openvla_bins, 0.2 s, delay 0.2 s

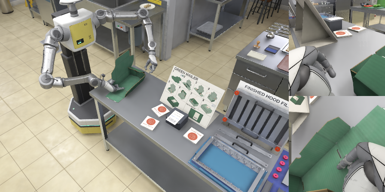R -203 -105 1877, 61 -37 70, 51 86 2, 59, tips 10 -2 134, 17 101 138, 7 47 80, -11 43 71. L 29 -216 1970, -43 85 32, -55 -52 65, 29, tips 15 -19 122, 16 -82 123, 7 -47 80, -11 -43 71. Base. Camera 1245, -1 -73 -68

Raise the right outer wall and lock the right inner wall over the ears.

128 128 128 128 128 128 147 128 128 128 128 128 128 128 128 128 128 128 128 121 138 121 136 126 128 72 128 128 128 128 128 128 128 128 128 128 128 128 128 128 128
